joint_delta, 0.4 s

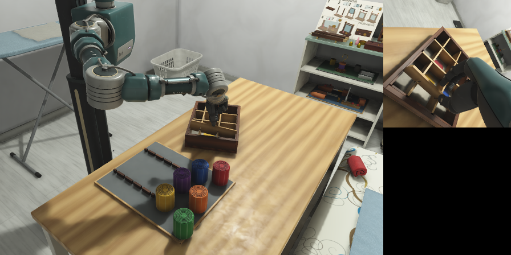R joints 84 53 -91 93 116 -63 -72, 528 -136 101, 13 0 -99, -20 98 -3, 15, tips 15 32 124, 24 62 126, 6 62 125, -10 40 66, -21 39 59. Torso joints 638. Base. Camera 688 -1043 689, -21 80 -56, 96 28 4

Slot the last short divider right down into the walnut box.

R495494478497491519485500t500500500i499500500m500500500r500500500l500500500 T497 B500500500
